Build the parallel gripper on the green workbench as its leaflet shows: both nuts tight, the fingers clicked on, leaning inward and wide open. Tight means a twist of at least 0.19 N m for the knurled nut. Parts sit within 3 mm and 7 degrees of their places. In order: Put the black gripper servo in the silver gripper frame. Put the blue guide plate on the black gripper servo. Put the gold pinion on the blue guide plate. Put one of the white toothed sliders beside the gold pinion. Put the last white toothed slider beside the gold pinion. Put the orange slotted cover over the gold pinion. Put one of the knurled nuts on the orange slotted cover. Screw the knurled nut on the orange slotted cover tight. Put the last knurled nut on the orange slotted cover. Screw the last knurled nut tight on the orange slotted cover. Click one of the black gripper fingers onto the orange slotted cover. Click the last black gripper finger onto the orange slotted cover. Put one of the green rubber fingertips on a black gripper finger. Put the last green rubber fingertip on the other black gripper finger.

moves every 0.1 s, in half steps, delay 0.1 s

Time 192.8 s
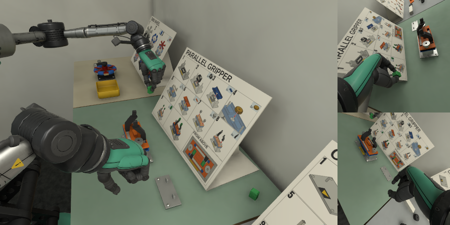C533 R477591329500600499564500576010t515529624i515565625m506544574r490541566l479539560e412553243 L482597446497600496431501572001t515466624i517442625m507456565r490459557l478460552e387559480

L479466399495538504500e538492477
L479472397496536506500
L479474399498530505500r499498499
L479480408497524504500
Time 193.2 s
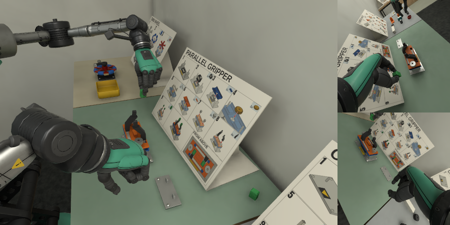C533 R477591329500600499564500576010t515529624i515565625m506544574r490541566l479539560e412553243 L477590424492600495454501589002t515466624i517442625m507455563r490459556l478459551e395557475

L481488420496518502500
L487498442498512501500
L492508466
L496512482
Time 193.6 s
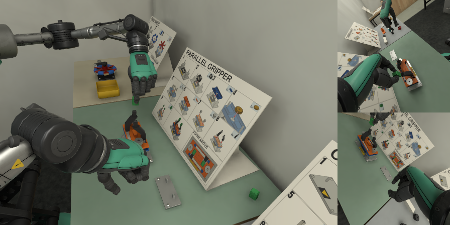C533 R477591329500600499564500576010t515529624i515565625m506544574r490541566l479539560e412553243 L474587407490599496467501594002t515466624i517442625m507455563r490457556l478459551e401558470

hold
hold
hold
hold
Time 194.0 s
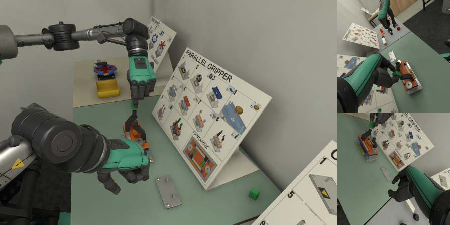C533 R477591329500600499564500576010t515529624i515565625m506544574r490541566l479539560e412553243 L473589404490599495467501595002t515466624i517442625m507455563r490457556l478459551e401558469

hold
L501500502
L499502503497496499500
L499504503496492497500e489498510
L499504503496490497500
L499506503
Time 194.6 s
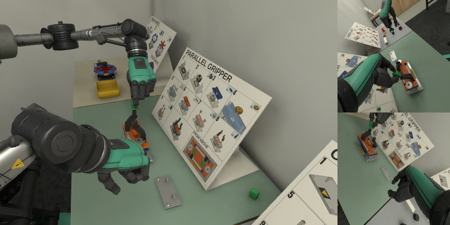C533 R477591329500600500564500576010t515529624i515565625m506544574r490541566l479539560e412553243 L473589405491599494465503594002t515466624i517442625m507455563r490457556l478459551e400559471

L500510500
L499510498
L499510498t504483494l500499500
L498510501
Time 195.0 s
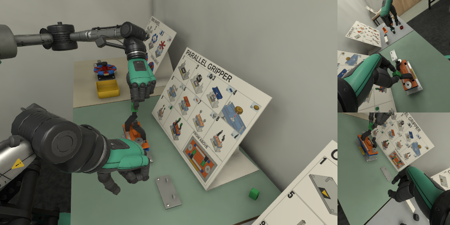C533 R477591329500600499564500576010t515529624i515565625m506544574r490541566l479539560e412553243 L473591405491599492462504593002t515466624i517442625m507455563r490457556l478459551e399559471

L498510501
L497508499
L499508498
L499510498500498500500
